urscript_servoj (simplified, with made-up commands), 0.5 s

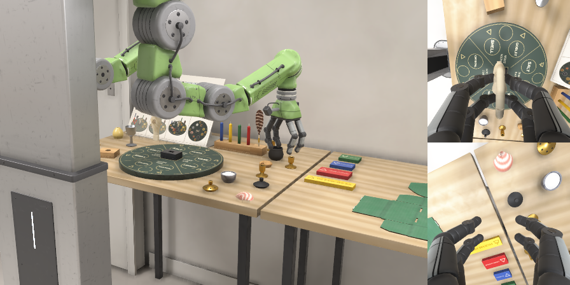R joints 19 -6 73 45 123 144 33, 506 -346 140, 0 0 -100, 34 94 0, 59, tips 18 -38 147, 18 37 147, -18 37 147, -18 -37 147. L joints -8 -6 86 33 61 -149 -107, 527 138 190, -1 0 -100, 100 8 -1, 10, tips 18 14 146, 18 -13 145, -18 -5 142, -18 5 142. Torso joints 730. Base. Camera -902 -900 563, 84 48 -27, 50 -87 1
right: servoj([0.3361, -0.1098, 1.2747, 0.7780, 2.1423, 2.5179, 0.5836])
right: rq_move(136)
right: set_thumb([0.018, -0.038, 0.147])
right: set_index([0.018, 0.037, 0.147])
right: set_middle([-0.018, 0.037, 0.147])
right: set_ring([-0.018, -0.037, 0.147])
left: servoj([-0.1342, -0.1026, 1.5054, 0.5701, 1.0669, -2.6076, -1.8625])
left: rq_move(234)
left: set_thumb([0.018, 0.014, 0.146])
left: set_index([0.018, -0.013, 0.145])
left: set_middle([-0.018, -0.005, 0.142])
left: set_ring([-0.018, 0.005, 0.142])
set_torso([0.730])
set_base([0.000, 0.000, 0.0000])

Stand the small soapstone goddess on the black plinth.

right: servoj([0.3368, -0.1122, 1.2767, 0.7790, 2.1426, 2.5190, 0.5824])
right: rq_move(135)
right: set_index([0.018, 0.038, 0.147])
right: set_middle([-0.018, 0.038, 0.147])
right: set_ring([-0.018, -0.038, 0.147])
left: servoj([-0.2506, -0.0107, 1.3448, 0.5939, 0.9768, -2.4946, -1.9131])
left: rq_move(255)
left: set_thumb([0.018, -0.007, 0.135])
left: set_index([0.018, 0.016, 0.130])
left: set_middle([-0.018, 0.015, 0.131])
left: set_ring([-0.018, -0.015, 0.131])
set_base([0.000, 0.000, -0.0002])
